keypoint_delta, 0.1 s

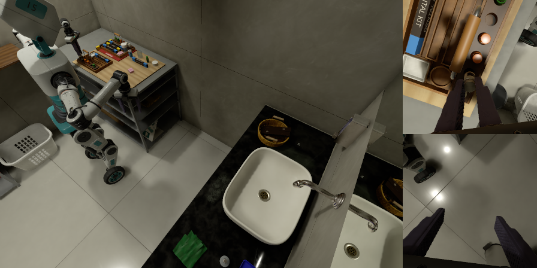R -423 974 906, 0 100 0, 100 0 2, 87. L -1059 1066 1670, -1 100 -1, -11 -1 -99, 18. Base. Camera 2007, 1 80 60, 100 -1 0

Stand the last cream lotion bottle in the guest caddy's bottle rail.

R500500500 L500503499502500506501500497 B500500500
